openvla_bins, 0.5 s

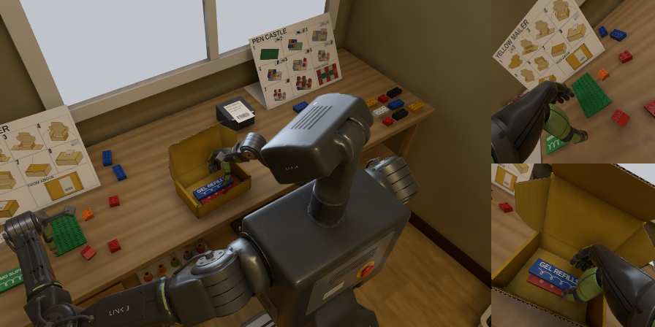R -92 41 1338, -21 77 60, -60 -59 54, 53, tips 15 13 125, 21 81 126, 4 81 126, -12 81 122, -28 83 109. L -558 212 1130, 0 68 73, 52 63 -58, 78, tips 15 -1 124, 21 -93 125, 4 -93 125, -13 -94 121, -28 -95 107. Base. Camera 1082, 0 -68 -73

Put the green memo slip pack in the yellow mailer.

168 112 93 135 95 110 140 128 128 128 128 127 128 128 128 128 128 128 128 128 128 128 128 128 128 128 128 128 207 128 128 128 128 128 128 128 128 128 128 128 128 128 128 128 128 128 128
